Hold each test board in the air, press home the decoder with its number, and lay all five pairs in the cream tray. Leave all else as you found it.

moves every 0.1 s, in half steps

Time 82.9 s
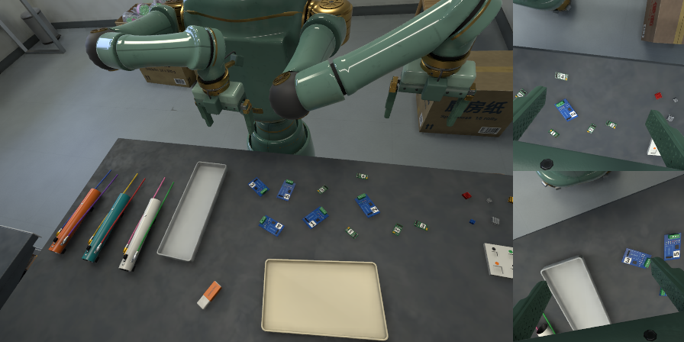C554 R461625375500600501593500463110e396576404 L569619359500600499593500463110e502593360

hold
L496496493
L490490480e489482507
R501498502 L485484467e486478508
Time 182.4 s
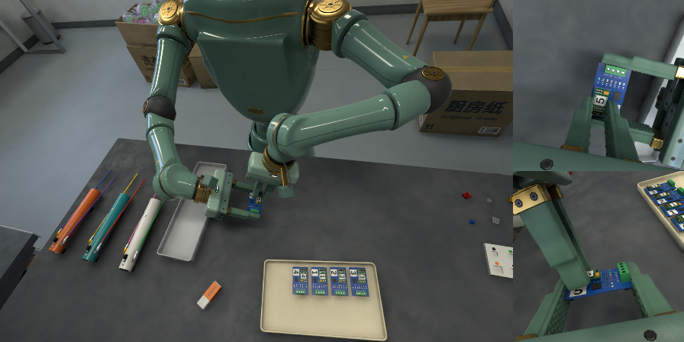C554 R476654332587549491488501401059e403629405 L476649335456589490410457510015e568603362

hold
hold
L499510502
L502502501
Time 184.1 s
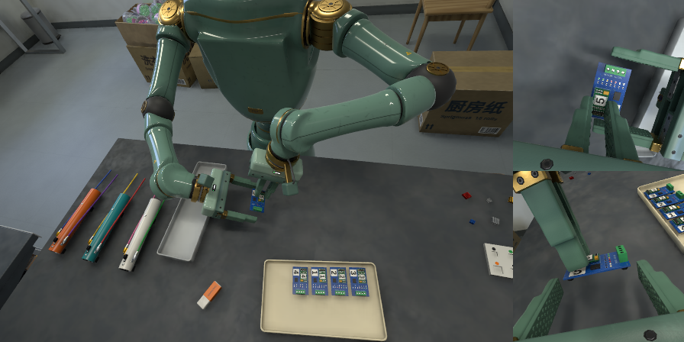C554 R474652333588547491488502401082e401629406 L479644334456589490410457510015e570601363

R432500510 L519484439499498480500e467468484
R444502507 L519504408496498470500e444466476
R468500504 L521520385493498465500
R488500503 L524544373492498463500
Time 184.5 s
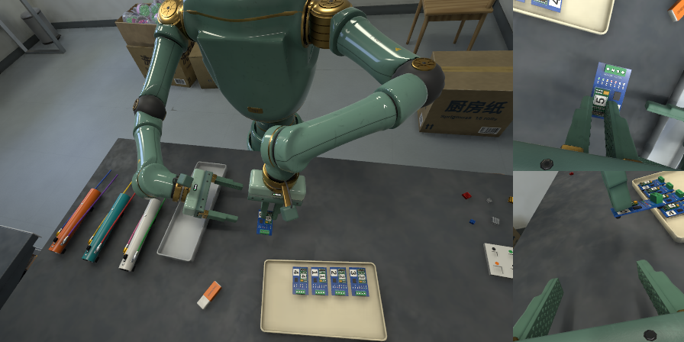C554 R462652334588547491488502401082e394629409 L483644316474596488404475509015e559595358

L523558378492498463500
L519560402494498469500
L514550428494498477500
L510530458494498485500
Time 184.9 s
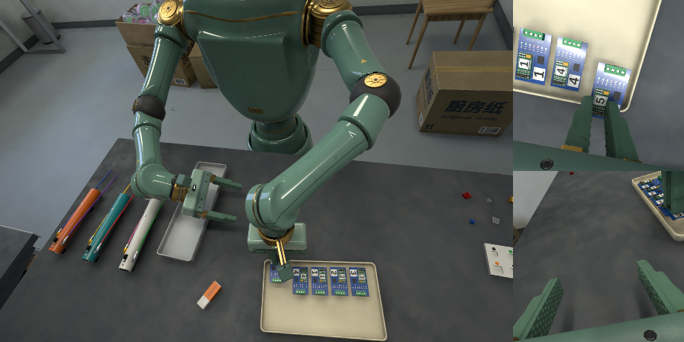C554 R462652334588547491488502401082e394629409 L488656294496599486400497508015e539597354

L504512482
L501504498
hold
hold
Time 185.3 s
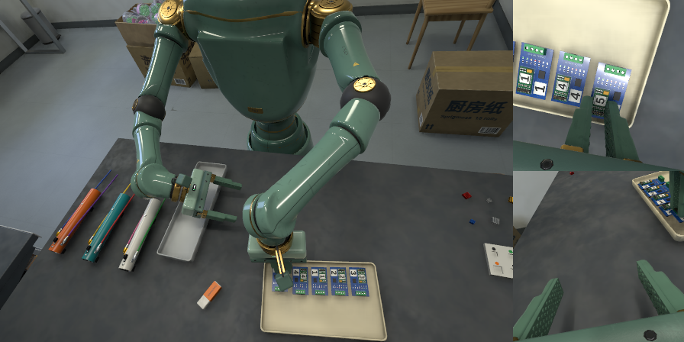C554 R462652334588547491488502401082e394629409 L488658292499599484400501508015e537597354

hold
L500506500
L502514499
L502520499501500502500
L502518499
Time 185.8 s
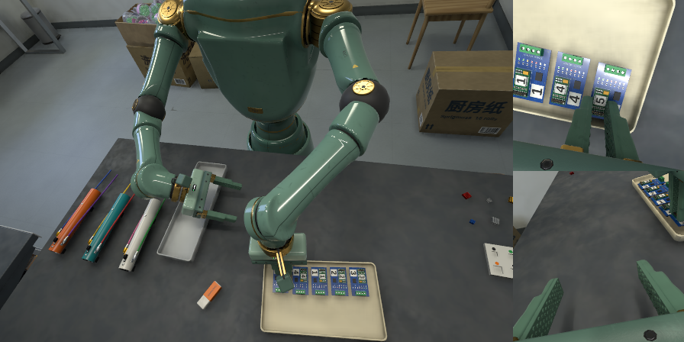C554 R462652334588547491488502401082e394629409 L488661292499599485400500508015e536599354

L502512499
L501504502500500500510
L501502502500500500506
hold
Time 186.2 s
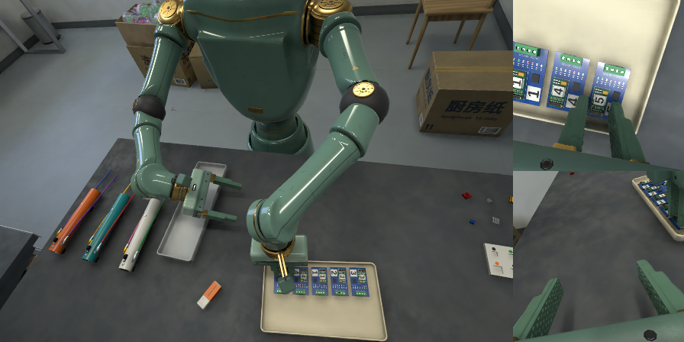C554 R462652334588547491488502401082e394629409 L488663292498599485400499507021e537600354

hold
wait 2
L500486500
L503470503500500500540
L508460521500500500540
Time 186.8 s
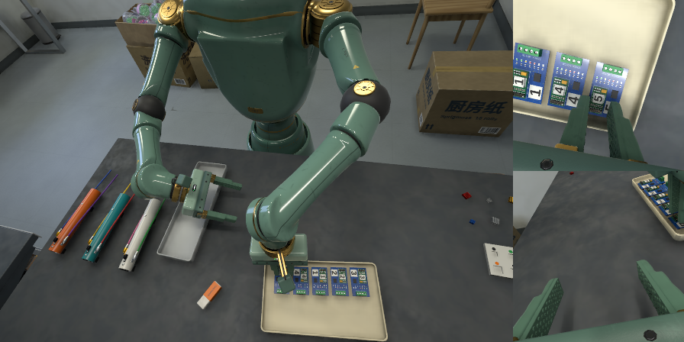C554 R462652334588547491488502401082e394629409 L489660292498599485400499507032e537598354

L515464541500500500540
L525478570500500500519
L531492591
L529498587
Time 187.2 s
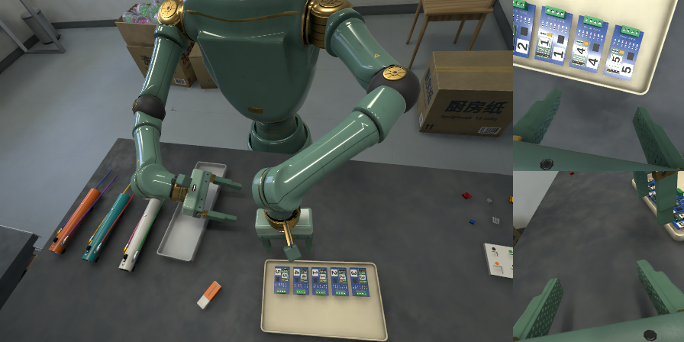C554 R462652334588547491488502401082e394629409 L493655305498599484400499508080e552595356

L523496570
L513484542
L505468519
L502450506
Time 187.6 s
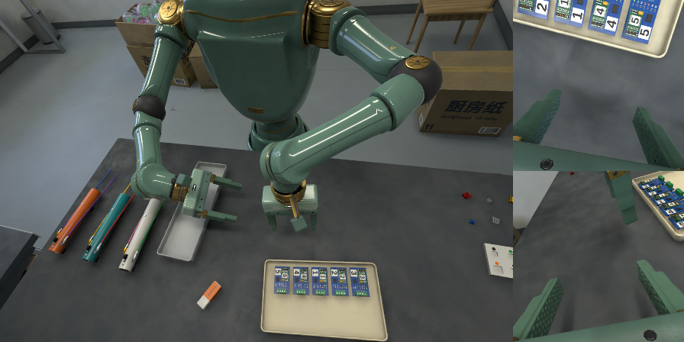C554 R462652334588547491488502401082e394629409 L496652315498599484400499508080e559593359

L501444502
L501456502
L501476502
hold
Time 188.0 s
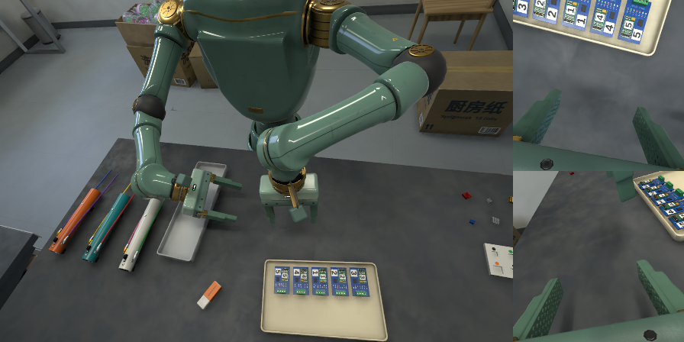C554 R462652334588547491488502401082e394629409 L496643316498599485400499508080e559588359

hold
hold
hold
hold
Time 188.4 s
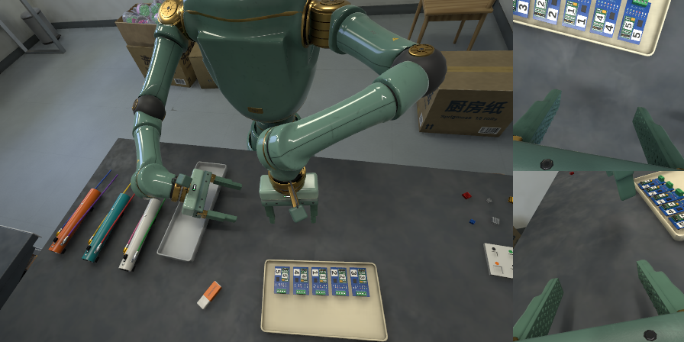C554 R462652334588547491488502401082e394629409 L496643316498599485400499508080e559588359

hold
hold
hold
hold
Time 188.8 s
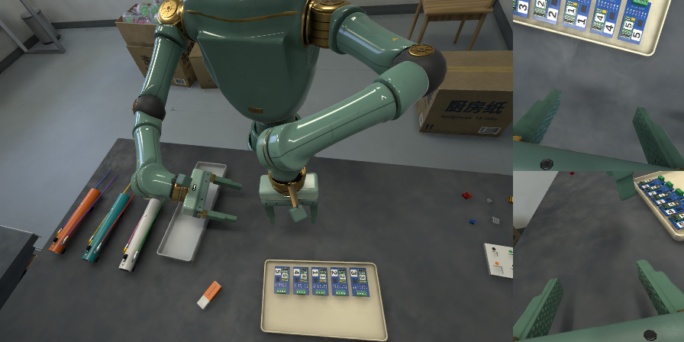C554 R462652334588547491488502401082e394629409 L496643316498599485400499508080e559588359

done
